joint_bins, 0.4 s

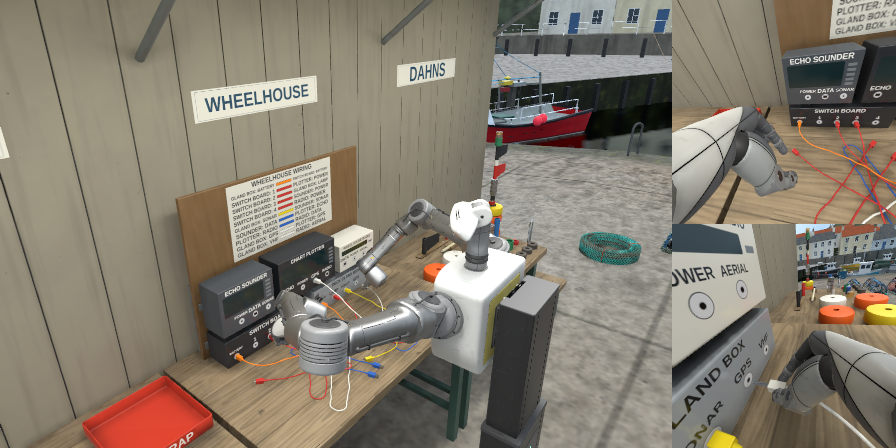R joints 90 42 -125 81 -129 67 8, 728 -348 46, 65 -2 -76, -3 -100 0, 3, tips 16 36 134, 17 62 135, 7 49 67, -11 47 60. L joints 104 109 -111 130 -116 41 -90, 490 357 252, 18 -38 -91, -90 -43 1, 16, tips 15 -28 134, 16 -74 136, 6 -47 80, -11 -43 71. Torso joints 784. Base. Camera -454 1193 1168, 61 -69 -38, -76 -65 -3

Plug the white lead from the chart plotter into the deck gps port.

126 125 130 117 132 127 121 0 128 128 128 128 128 128 128 128 128 128 127 128 128 128 128 128 128 128 128 39 128 128 128 128 128 128 128 128 128 128 128 128 128 128 128 128
